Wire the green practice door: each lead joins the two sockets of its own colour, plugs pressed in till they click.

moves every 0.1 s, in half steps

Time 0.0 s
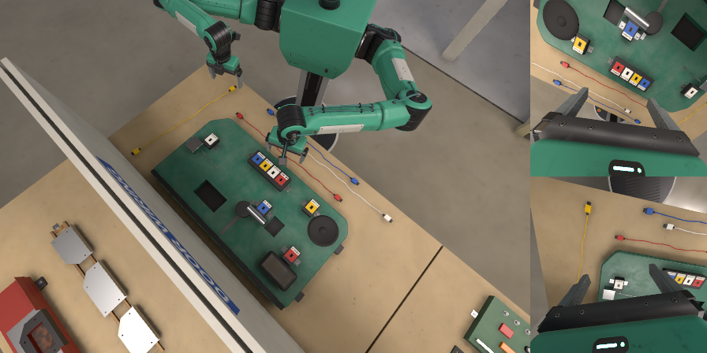C571 R466712428500600499592500460110e410672501 L523705342500600501408500539110e613663362

R503498501 L503498501
R503494501 L503494501
R503482501e500484496 L503482501e497488499
R503468501e500468496 L503468503e497470499
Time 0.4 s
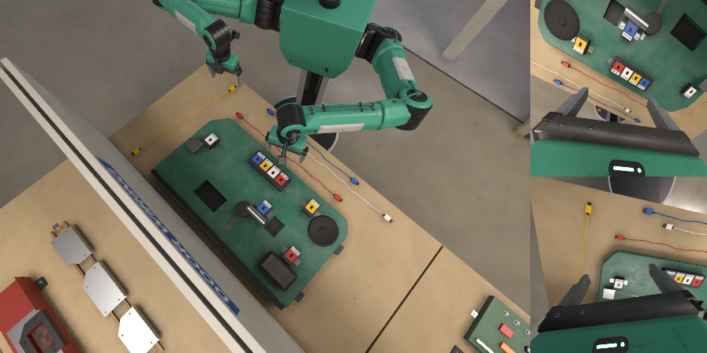C571 R466709428500600499592499460110e410671501 L523702342501600501408500539110e613662362

R503454503e500456496 L505454502e497458499
R503446503e500454496 L505446502e496456500
R503444501e500452496 L503444501e494454501
R503448501e500452496 L501450502e494454501
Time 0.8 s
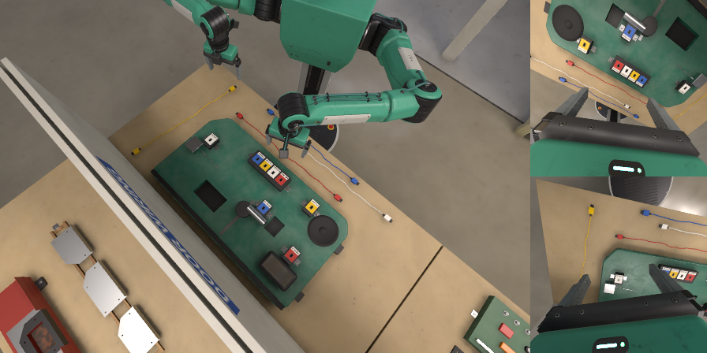C571 R466698428500600499592499460110e410661501 L523691342501600501408500539110e613652362

R503452501e500454496 L503454501e496456500
R503454501e500454496 L503454501e497458499
R504454500e500454496 L504454500e497458499
R505452502e500456496 L503454501e496458500
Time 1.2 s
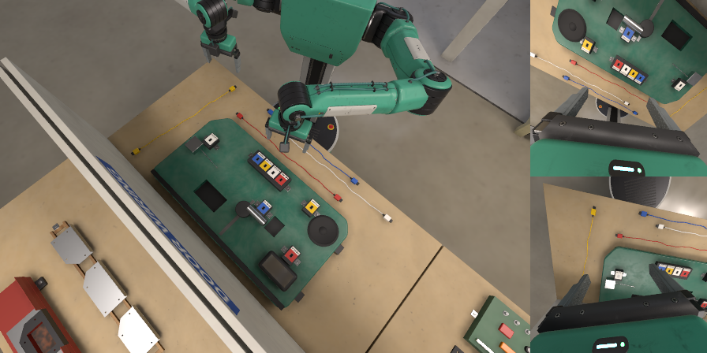C571 R466688428500600499592499460110e410651501 L523681342501600501408500539110e613642362

R503456503e500458496 L503456503e496460500
R503466501e499460498 L503466503e497464499
R503480501e499474498 L503480501e499476498
hold
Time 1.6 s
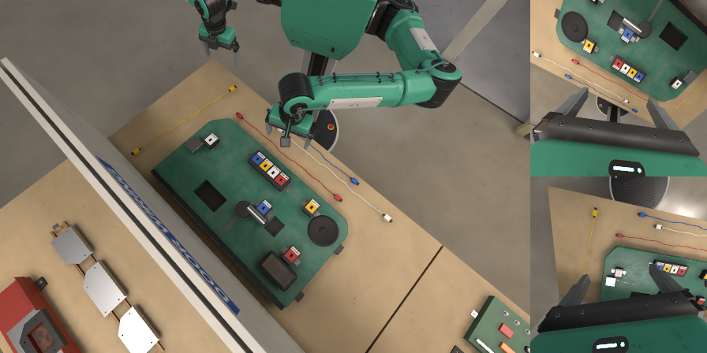C571 R466683428500600499592499460110e410643501 L523675342501600501408500539110e613634362

hold
hold
hold
hold
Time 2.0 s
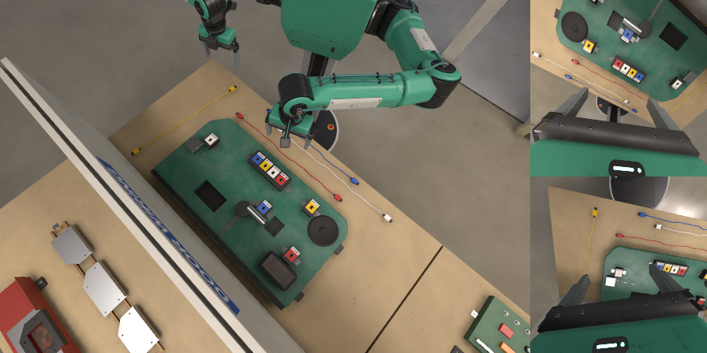C571 R466683428500600499592499460110e410643501 L523675342501600501408500539110e613634362

B502503497
B507510489
B515521477
B523531465
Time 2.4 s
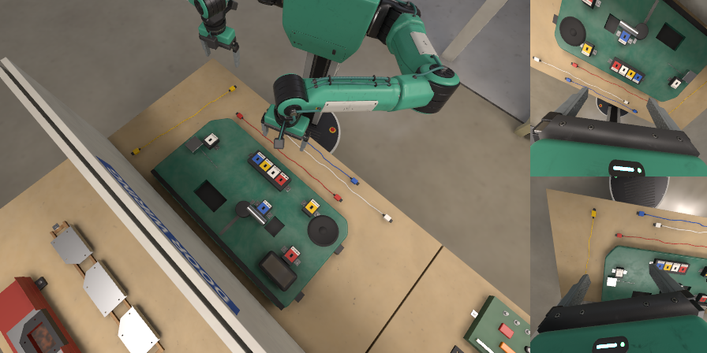C571 R466683428500600499590499456110e413643501 L519675340501600500410500544110e611634356

B529540455
B534546448
B537549444
B538550443
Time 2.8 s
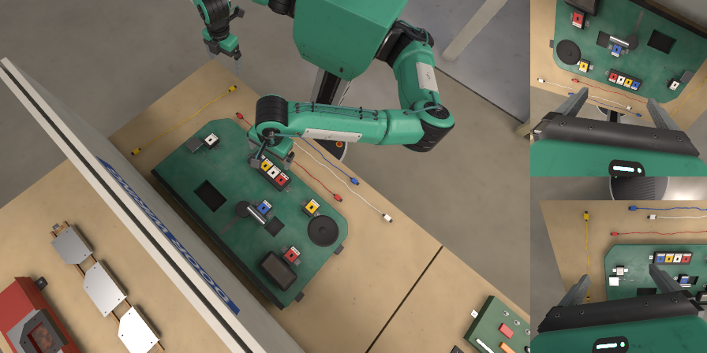C571 R469683422500600499582500442110e426643504 L507675326501600501418500557110e601634331

B537549444
B534545448
B529539456
B522530466
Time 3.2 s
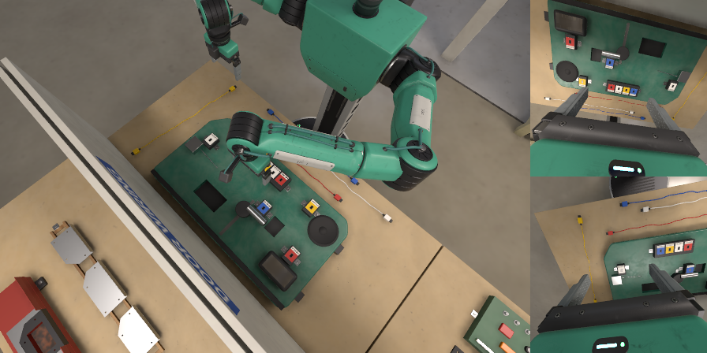C571 R470683417500600499572500431110e441643505 L494676317501600501427500568110e586633307

B515520477
B507510489
hold
hold
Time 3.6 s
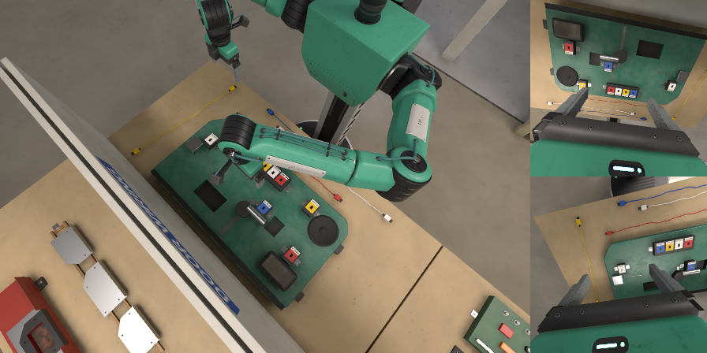C571 R470683417500600499570500429110e445643505 L491675316501600500429500571110e582633301

L503498503
hold
hold
hold
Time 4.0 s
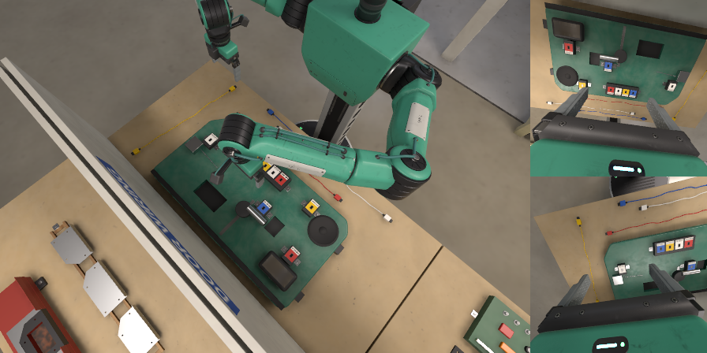C571 R470683417500600499570499429110e444643505 L491676316501600501429500571110e581634301

hold
hold
hold
R511504494500506497500 L514504500503494500500
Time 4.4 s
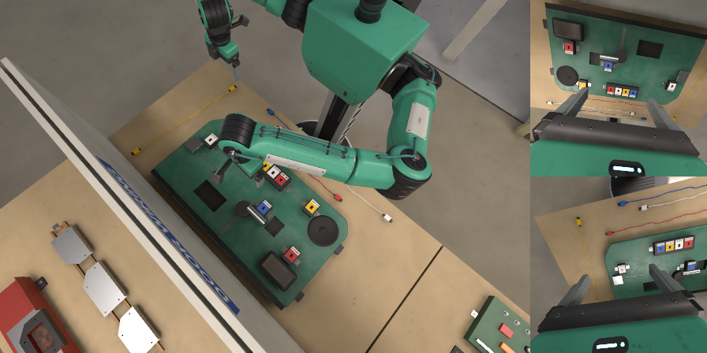C571 R470683417500600499570499429110e444643505 L491675316501600501429500570110e582633301

R524512485500512494460 L528514500508488500460
R545526469500522489460 L551528500516480501460
R565538455501532484460 L572540499521472502460
R582552444501538482462e485496431 L593552500524466502460
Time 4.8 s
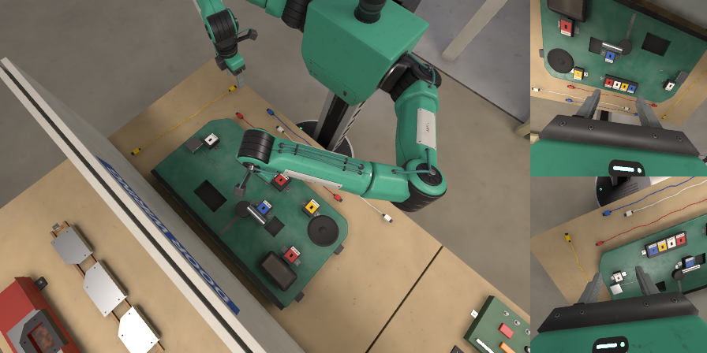C571 R480690409510600499555494417051e442643498 L503683316499599513418492557056e592639295

R591560435500540480500e485498419 L605560503527464502476
R596562433500538480500e485508408 L610562503525466500500
R596564433500536480500e489512401 L609562505525468500500
R596566433500536480500e492516401 L609564505524468502500
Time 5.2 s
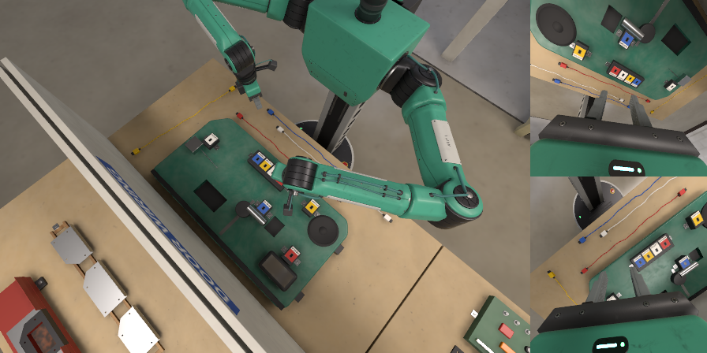C571 R500704394523597495528488405042e439643479 L525696317493595530407483532043e617650286

R596564432499534482500e496520400 L609564505523468500500
R595564434497534483500e503528395 L610564503523470500500
R595566434497534483500e507534397 L609564505523470500500
R595568434499532482500e516542391 L609564505521472499500
